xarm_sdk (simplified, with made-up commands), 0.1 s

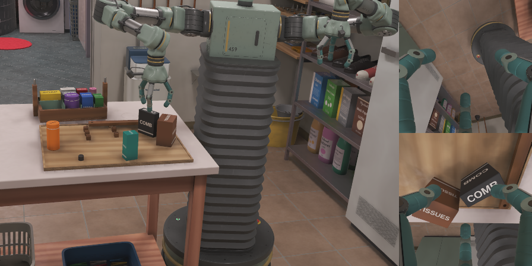R 396 -358 1018, -1 0 -100, -97 25 1, 78, tips 0 -47 146, 41 24 146, -41 24 146. L 369 286 1214, 0 0 -100, 34 -94 0, 92, tips 0 53 146, 47 -27 147, -46 -27 147. Base. Camera 2235 -373 1648, -92 10 -37, 7 99 8
right.set_servo_cartesian([396.4, -357.5, 1017.5, 179.4, -0.4, -104.3])
right.set_gripper_position(468)
right.move_thumb(0.0, -46.5, 146.4)
right.move_index(40.8, 24.0, 146.4)
right.move_middle(-41.1, 23.8, 146.3)
left.set_servo_cartesian([368.7, 286.4, 1213.8, -180.0, 0.0, 19.9])
left.set_gripper_position(548)
left.move_thumb(0.0, 53.4, 146.5)
left.move_index(46.8, -27.4, 146.9)
left.move_middle(-46.5, -27.2, 146.6)
base.move(0.0, 0.0, 0.0)

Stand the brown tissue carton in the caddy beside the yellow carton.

right.set_servo_cartesian([438.7, -316.0, 1020.2, 180.1, 0.2, -103.8])
right.set_gripper_position(465)
right.move_thumb(0.0, -46.1, 146.5)
right.move_index(40.5, 23.7, 146.3)
right.move_middle(-40.7, 23.7, 146.2)
left.set_servo_cartesian([368.5, 286.7, 1213.9, -180.0, 0.0, 19.9])
left.move_thumb(0.0, 52.9, 146.4)
left.move_index(46.5, -27.2, 146.9)
left.move_middle(-46.6, -26.7, 146.6)
